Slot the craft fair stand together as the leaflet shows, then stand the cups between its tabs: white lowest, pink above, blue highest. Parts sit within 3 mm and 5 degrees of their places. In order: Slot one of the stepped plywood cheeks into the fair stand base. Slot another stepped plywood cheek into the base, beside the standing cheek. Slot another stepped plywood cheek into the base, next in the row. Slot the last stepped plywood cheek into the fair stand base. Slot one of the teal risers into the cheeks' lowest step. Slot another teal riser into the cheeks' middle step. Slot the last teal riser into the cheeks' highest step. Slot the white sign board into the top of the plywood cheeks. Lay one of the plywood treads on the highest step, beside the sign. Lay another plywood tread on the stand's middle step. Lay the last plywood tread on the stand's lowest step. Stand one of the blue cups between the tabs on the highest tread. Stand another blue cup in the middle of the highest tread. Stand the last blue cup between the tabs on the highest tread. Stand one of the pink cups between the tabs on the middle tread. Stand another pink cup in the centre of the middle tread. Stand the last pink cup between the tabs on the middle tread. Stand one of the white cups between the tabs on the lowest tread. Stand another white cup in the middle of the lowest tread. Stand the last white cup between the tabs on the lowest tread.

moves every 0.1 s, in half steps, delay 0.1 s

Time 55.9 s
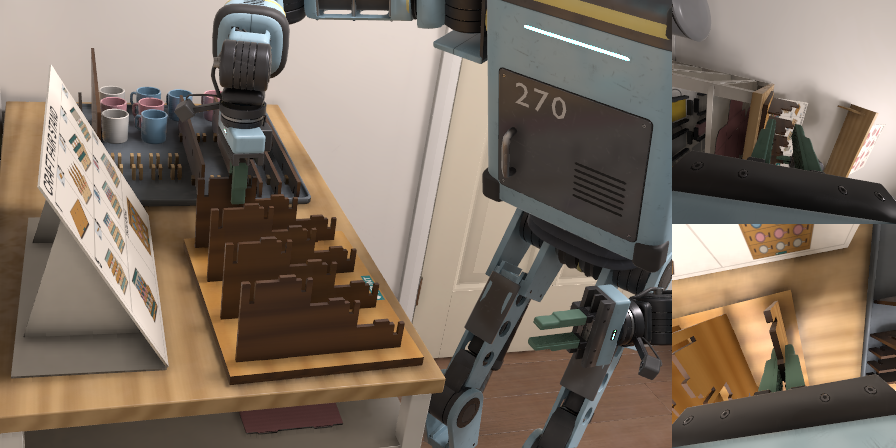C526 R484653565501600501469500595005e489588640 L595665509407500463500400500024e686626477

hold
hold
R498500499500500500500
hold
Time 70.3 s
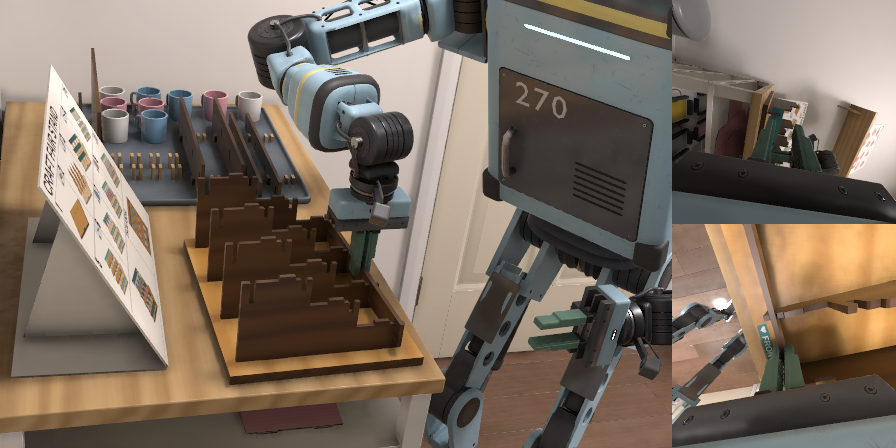C526 R533666543500600502405501469005e494605607 L595665509407500463500400500024e686626477

hold
hold
R500500500500500500500
hold
hold
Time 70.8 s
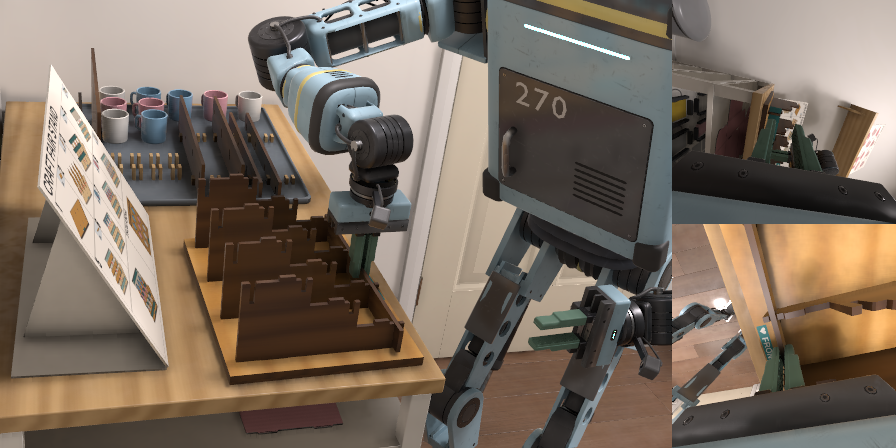C526 R533666543500600502405501469005e494605607 L595665509407500463500400500024e686626477

hold
R500500500500500500515
hold
hold
hold
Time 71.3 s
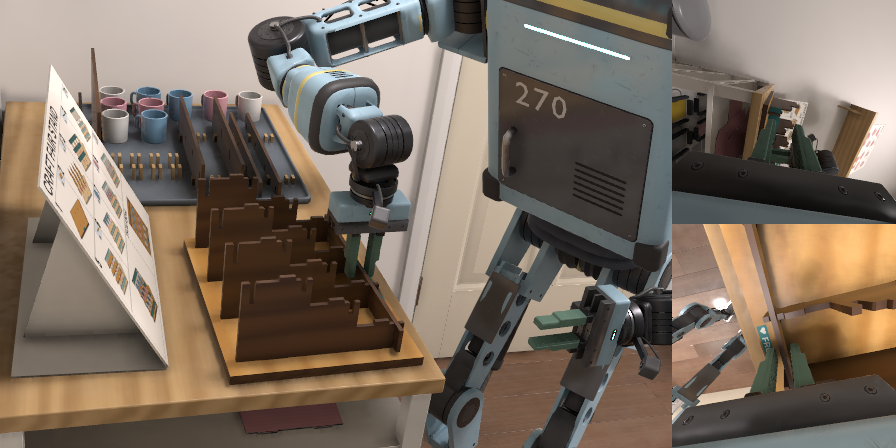C526 R533667543500600502405501469020e494605607 L595665509407500463500400500024e686626477

R500496500
R500476500498500499500
R497456505
R491440522498500499500
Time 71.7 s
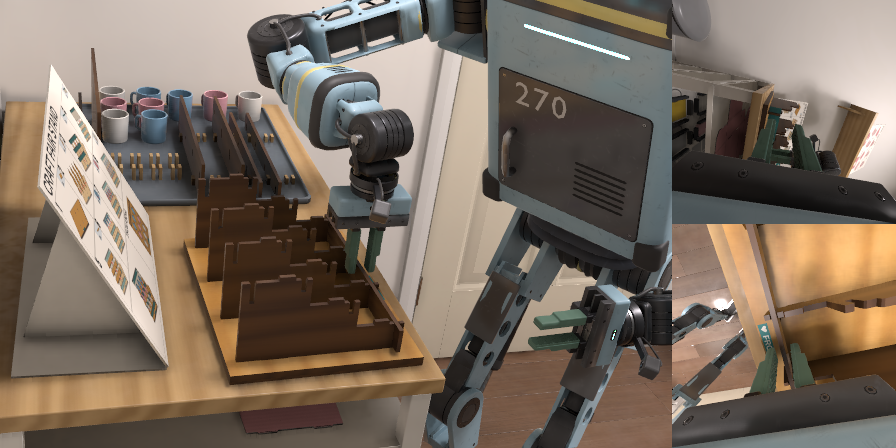C526 R533662543500600501405501469020e493603608 L595665509407500463500400500024e686626477

R481438547
R471460571
R464492589500502500500
R461506597
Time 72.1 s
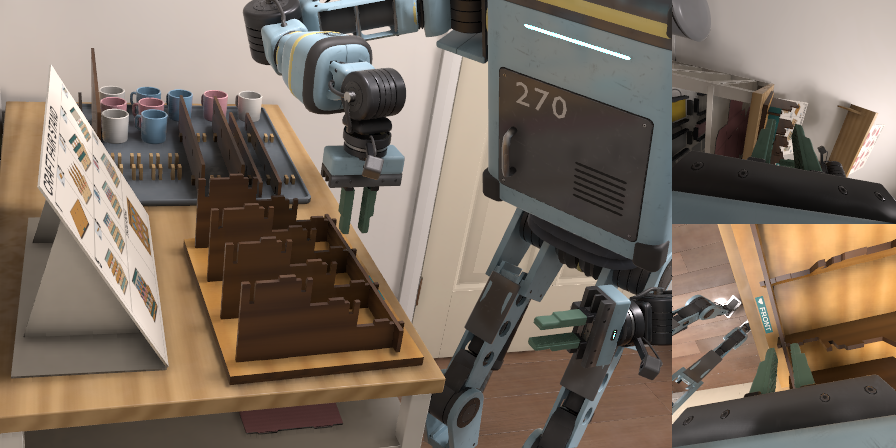C526 R528653557500600500405500469020e490597624 L595665509407500463500400500024e686626477

R461508597
R461508597
R461508597
R462508595500502500500
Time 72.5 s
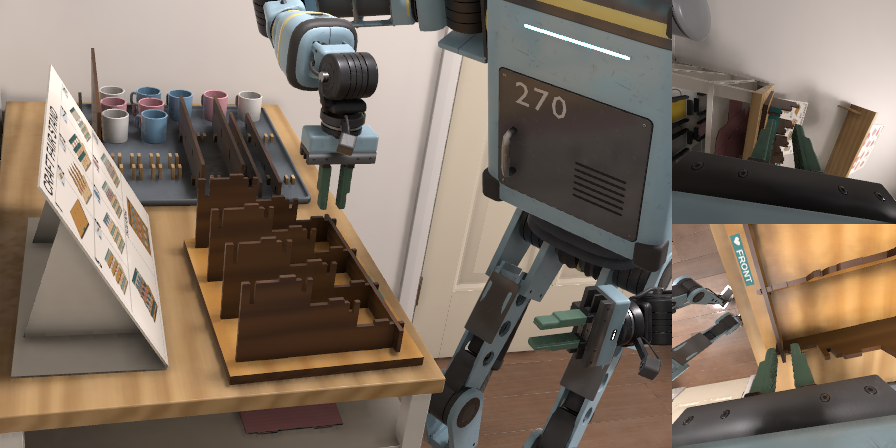C526 R519655578501600500405501470020e492592649 L595665509407500463500400500024e686626477

R461508597
R461508597502502501500
R461508597
R462508595
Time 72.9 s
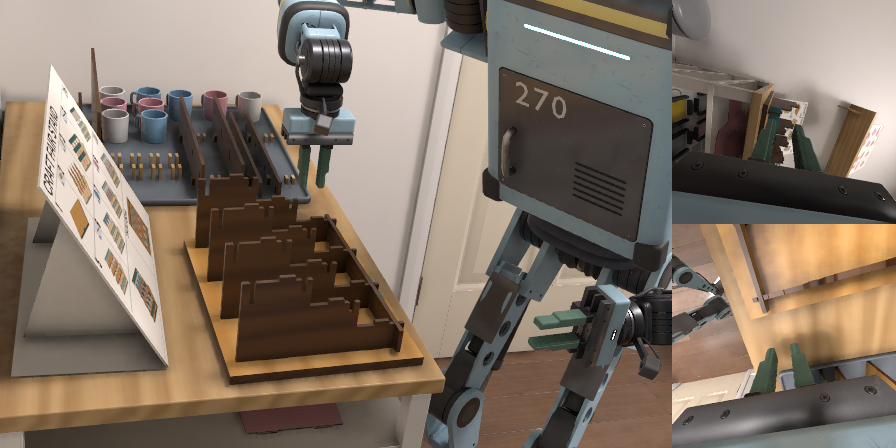C526 R511657599500600500404500471020e502583672 L595665509407500463500400500024e686626477

R461508597
R461508597501502498500e564454572
R461508597
R461506597
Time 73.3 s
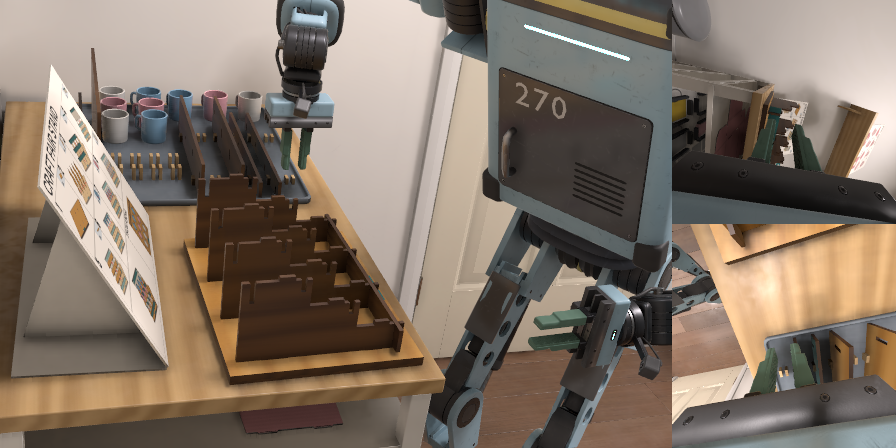C526 R503658619501600500404501472020e515572688 L595665509407500463500400500024e686627477

R462506599
R462508597500502500500
R463508596e548472529
R462508595e542480523
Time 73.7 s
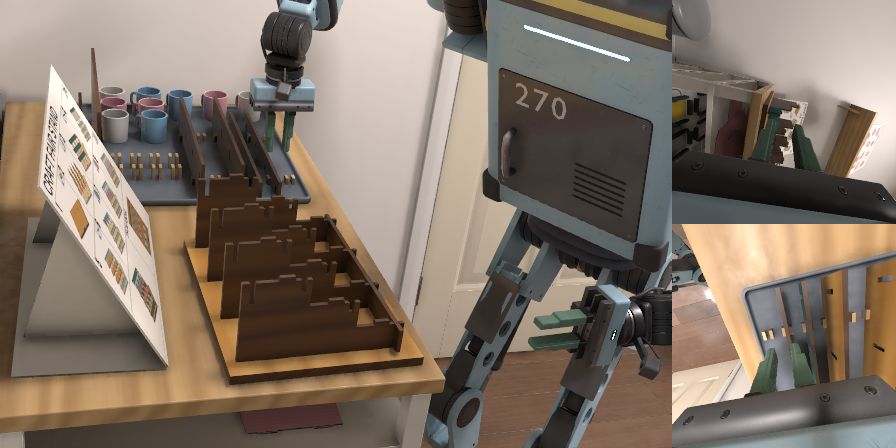C526 R495660640502600499404501473020e527564696 L595665509407500463500400500024e686626477

R463508591e534484517
R474514570502502501500
R483516543
R492512521
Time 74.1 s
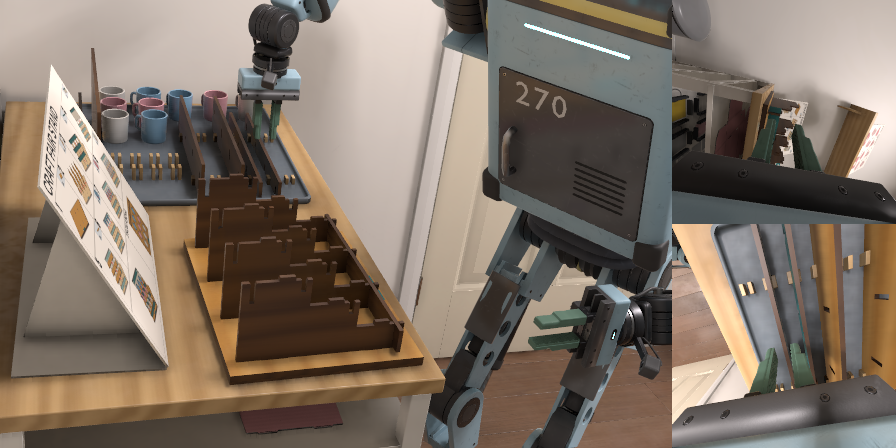C526 R489663655501600500403501474020e532562698 L595665509407500463500400500024e686626477

hold
hold
hold
hold
R501518498
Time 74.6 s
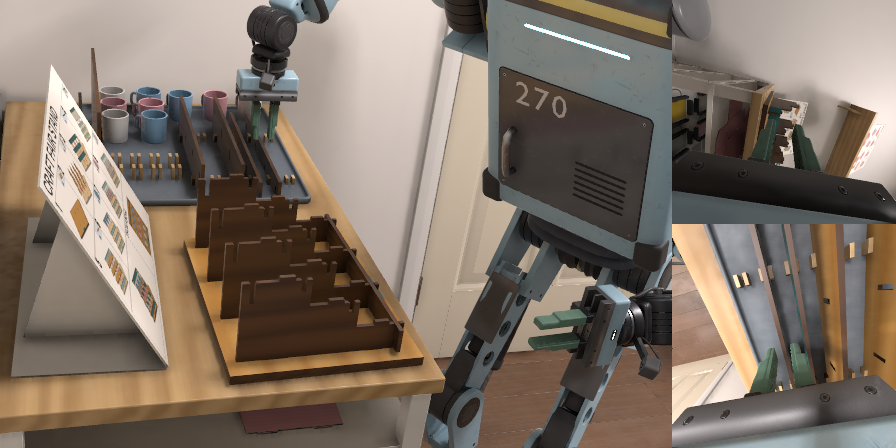C526 R488663656501600500403501474020e532562698 L595665509407500463500400500024e686626477

R501536498
R500542500
R500538500
R502524501
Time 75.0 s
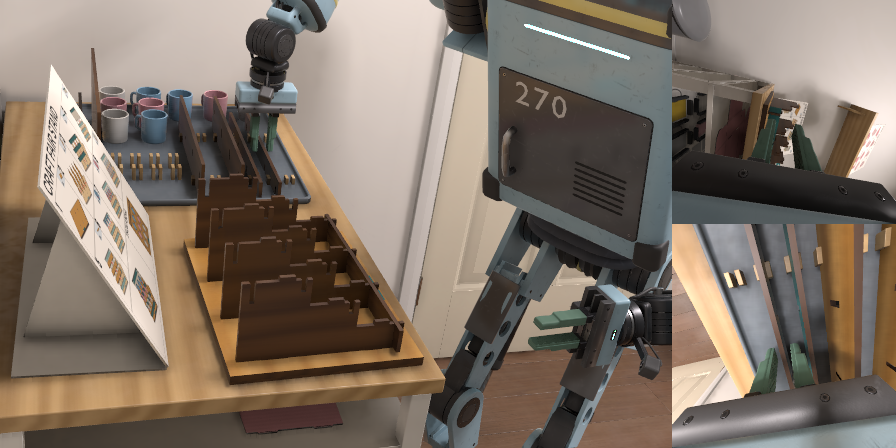C526 R488671656501600500403501474020e527564696 L595665509407500463500400500024e686626477

hold
hold
R500500500500500500480
hold
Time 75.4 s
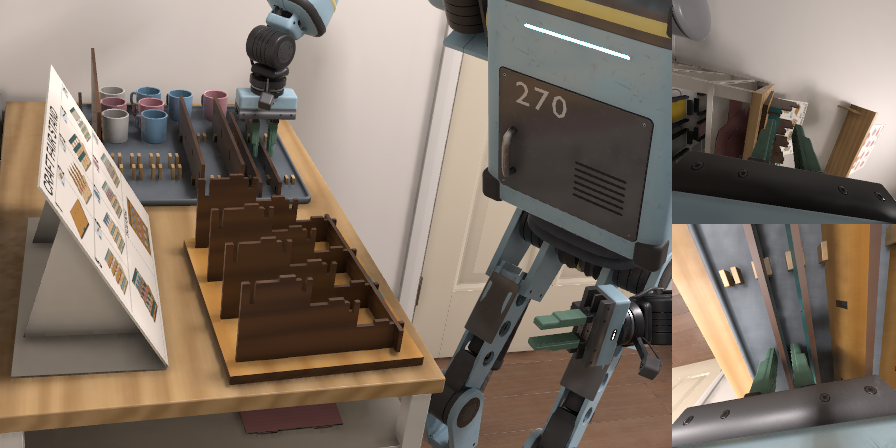C526 R488672656501600500403501474015e527565696 L595665509407500463500400500024e686626477

hold
hold
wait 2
R500476500
R500452496e527488513
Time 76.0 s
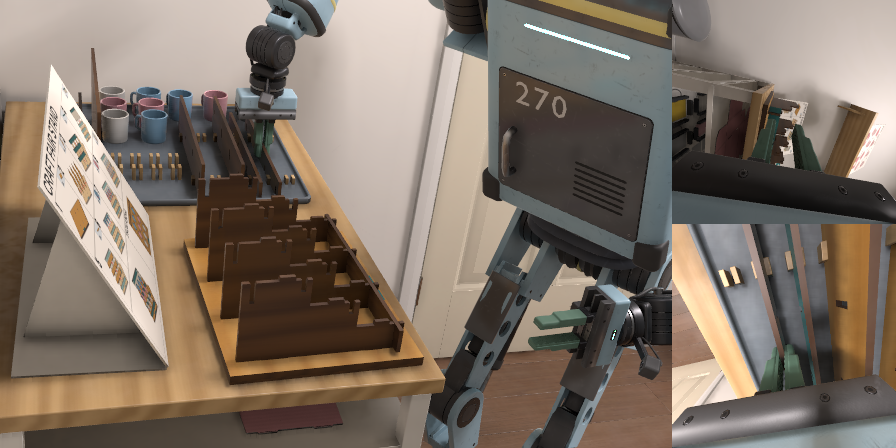C526 R488672656501600500403501474005e528564696 L595665509407500463500400500024e686626477

R507438477e527488513
R514438453e516492508
R521454428500498500500
R525474410
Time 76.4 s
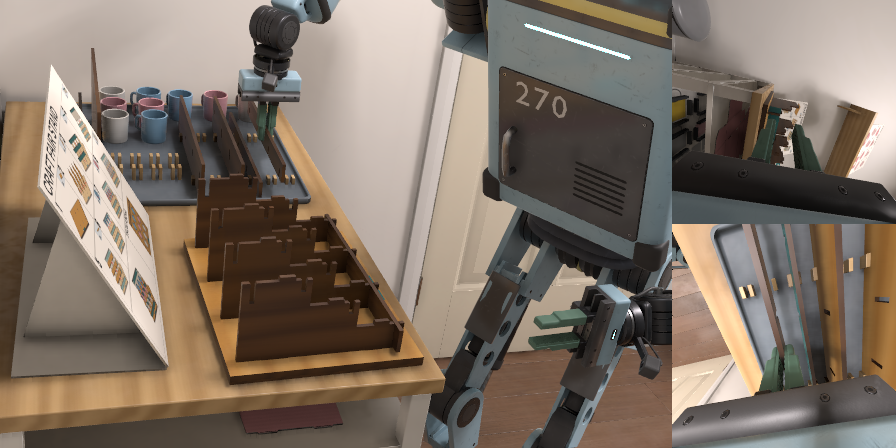C526 R490659649501600500403501474005e531562698 L595664509407500463500400500024e686626477

R528482400
R529482398
R528482400500498500500
R528482400
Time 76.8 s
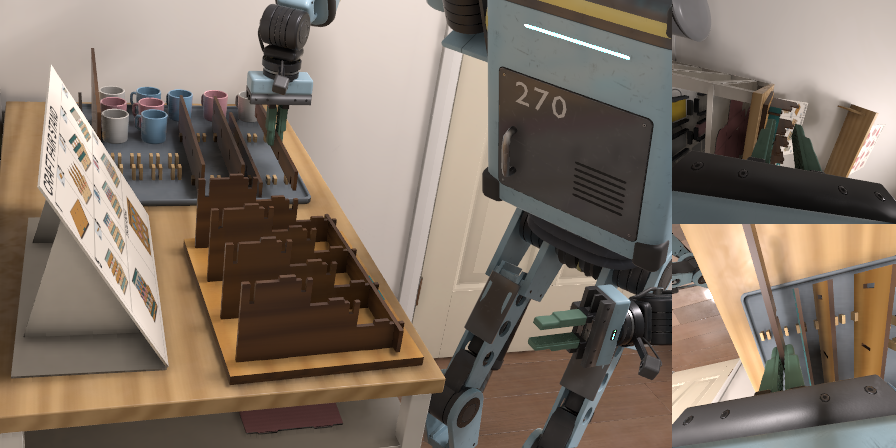C526 R496655628501600501404501473005e520568691 L595665509407500463500400500024e686626477

R529482398
R530482401
R530482401498498499500
R530482399
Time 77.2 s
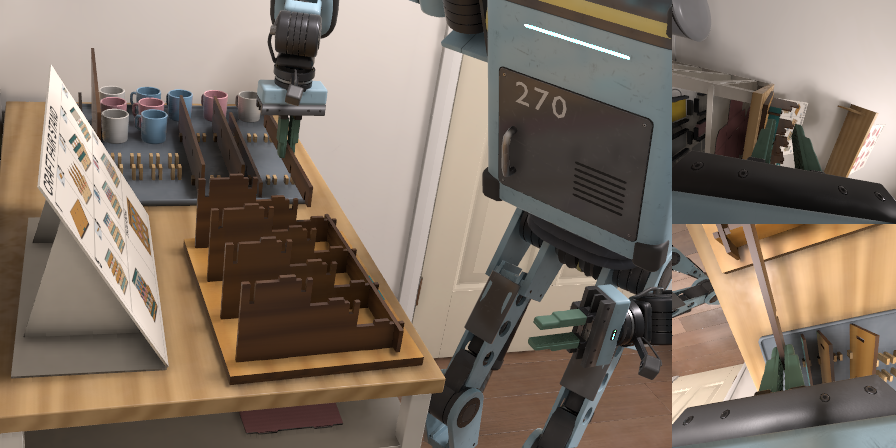C526 R503651607501600501404501472005e506578678 L595665509407500463500400500024e686626477

R529482398
R529482398500498500500e444538398
R529482403
R529482403
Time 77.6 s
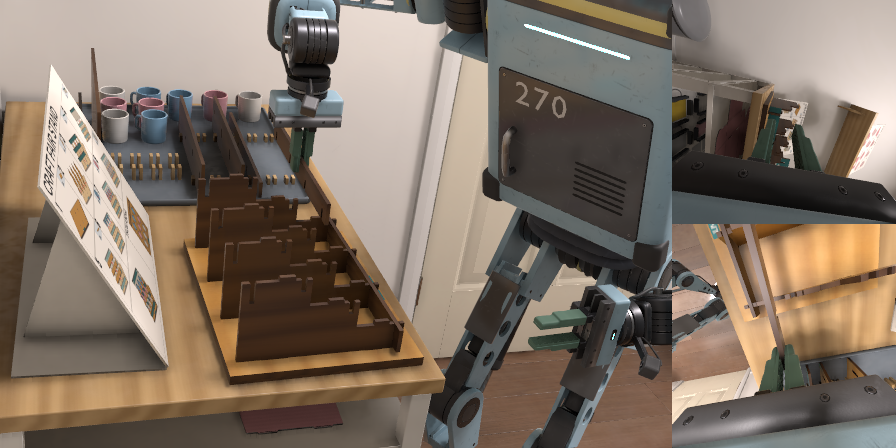C526 R509647585501600501404501471005e494587657 L595665509407500463500400500024e686626477

R531482402
R532482400500498500500
R530482401
R527482402e495504390
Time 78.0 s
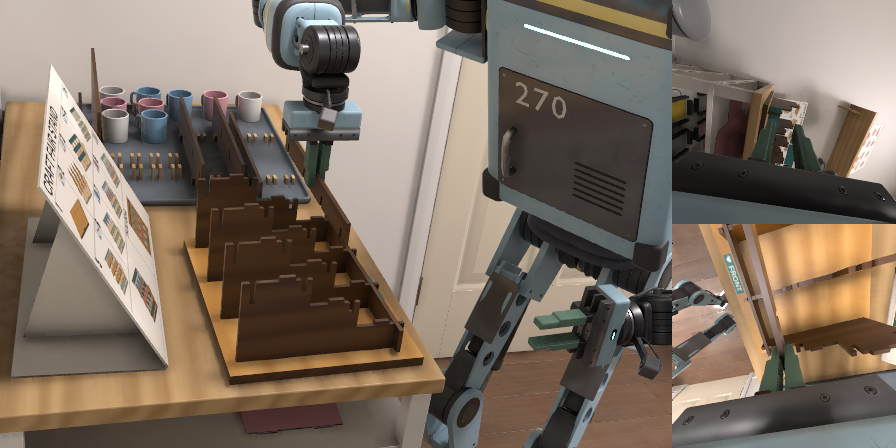C526 R515643564500600501405501470005e489592632 L595665509407500463500400500024e686626477

R516482401498498499500
R505486404
R498506423
R495526444
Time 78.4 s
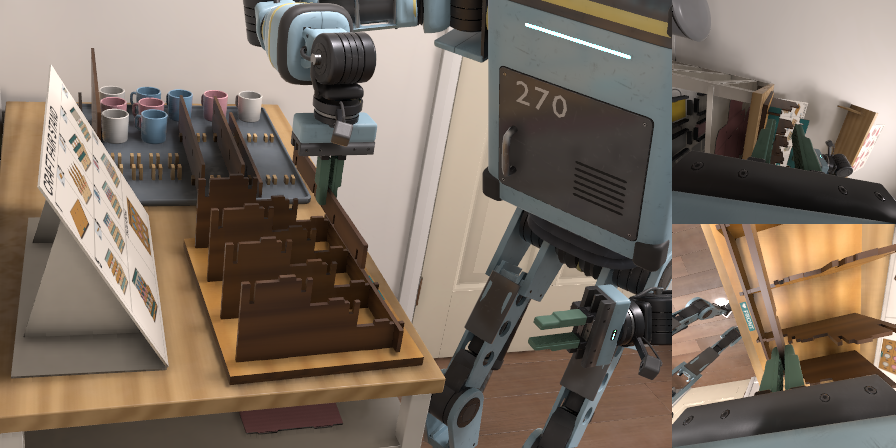C526 R518640542501600501405501469005e490592611 L595665509407500463500400500024e686626477

R495540470
R497540492
R499526502
R499510502
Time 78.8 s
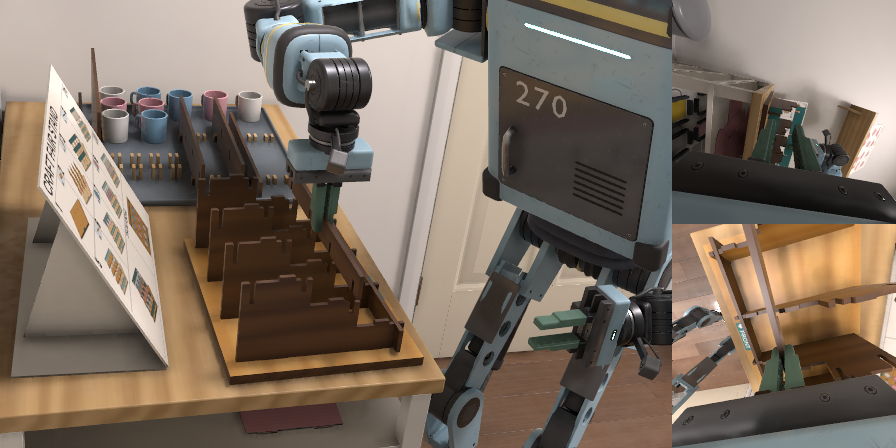C526 R517648537501600501405501469005e491596609 L595665509407500463500400500024e686626477

hold
R500500500502500501500
hold
hold
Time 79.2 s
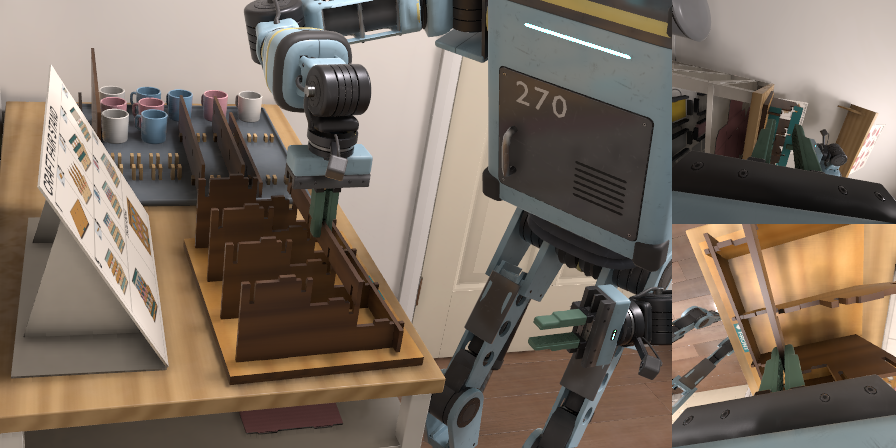C526 R517648537500600501405501469005e491596608 L595665509407500463500400500024e686626477

hold
R500502500
R500506500
R500510500
R500512500
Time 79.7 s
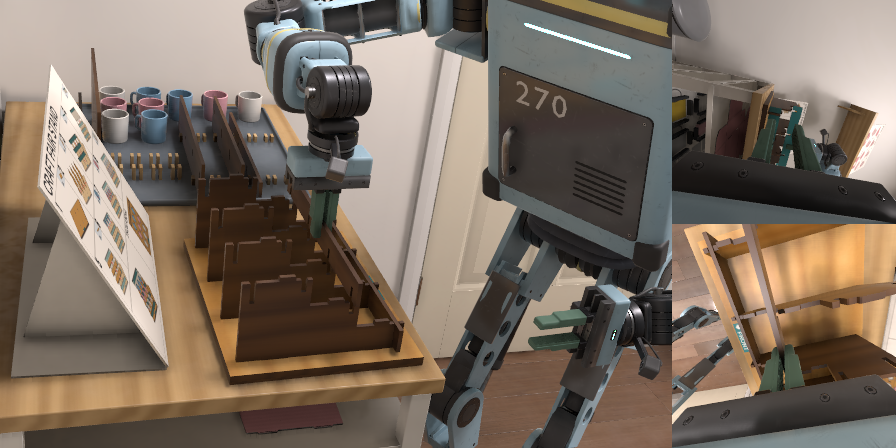C526 R517649537500600501405501469005e491597608 L595665509407500463500400500024e686626477

R500510500
R500510500
R500512500
R500512500
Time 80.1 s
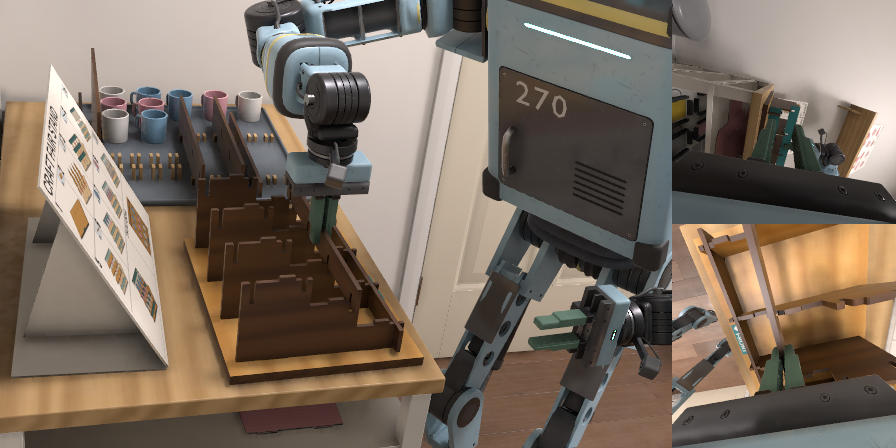C526 R517651537500600501405501469005e492598609 L595665509407500463500400500024e686626477

R500510500
R500510500
R500512500
R500512500
